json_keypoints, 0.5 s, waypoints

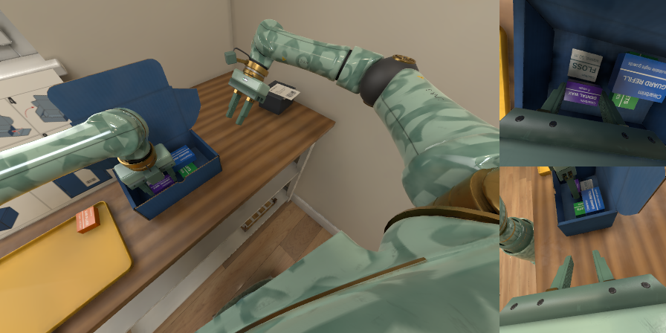R 580 -208 925, -13 59 -80, 97 23 1, 37. L 524 61 831, 10 3 -99, 23 -97 -1, 58. Base. Camera 185 -37 1243, 52 -30 -80, -49 -87 0
{"right": {"points": [596.0, -278.5, 1020.1, 552.2, -214.3, 924.3, 607.4, -201.0, 924.9]}, "left": {"points": [511.4, 56.9, 950.7, 532.6, 22.5, 831.1, 514.7, 98.9, 831.7]}, "base": [0.0, 0.0, 0.000]}

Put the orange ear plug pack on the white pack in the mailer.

{"right": {"points": [596.0, -278.6, 1020.5, 551.4, -214.4, 924.9, 607.7, -201.3, 924.9]}, "left": {"points": [510.9, 57.5, 937.5, 534.1, 16.6, 818.0, 513.3, 105.7, 818.4]}, "base": [0.1, 0.3, 0.000]}
